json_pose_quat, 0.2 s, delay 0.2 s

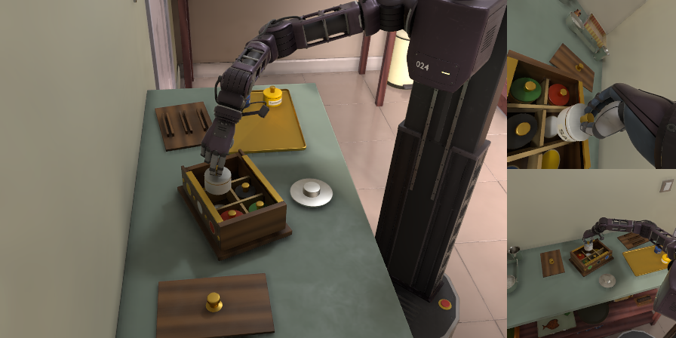R 636 -270 157, 9 -17 -98, 89 45 1, 14, tips 13 26 105, 19 53 105, 5 53 106, -8 34 52, -18 34 47. Base. Camera 1314 406 914, -60 -50 -62, -65 76 1
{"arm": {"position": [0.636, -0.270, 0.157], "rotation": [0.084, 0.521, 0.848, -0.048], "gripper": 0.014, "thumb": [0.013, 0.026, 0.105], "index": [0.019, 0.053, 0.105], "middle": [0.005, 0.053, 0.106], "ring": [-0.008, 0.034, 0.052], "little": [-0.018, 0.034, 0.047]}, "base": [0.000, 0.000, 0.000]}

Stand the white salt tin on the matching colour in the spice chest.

{"arm": {"position": [0.637, -0.270, 0.116], "rotation": [0.087, 0.523, 0.847, -0.046], "gripper": 0.000, "thumb": [0.012, 0.031, 0.104], "index": [0.019, 0.052, 0.105], "middle": [0.005, 0.049, 0.104]}}
